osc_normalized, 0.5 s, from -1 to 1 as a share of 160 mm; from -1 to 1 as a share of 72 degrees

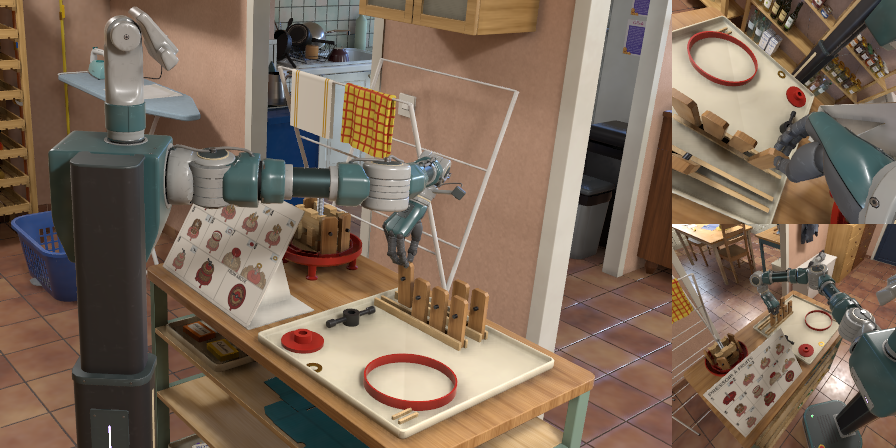R 310 -595 154, 9 -11 -99, -63 76 -14, 4, tips 15 37 124, 24 57 126, 7 57 124, -10 41 57, -22 40 52. Base. Camera -1501 -371 903, 94 -3 -35, -1 -100 5

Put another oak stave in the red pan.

[0.032, 0.059, 0.183, 0.000, 0.000, 0.000, 1.00, 0.000, 0.000, 0.000, 0.000, 0.000, 0.000, 0.000, 0.000, 0.000, -0.002, 0.008, -0.005, -0.003, 0.008, -0.004, 0.000, 0.000, 0.000]
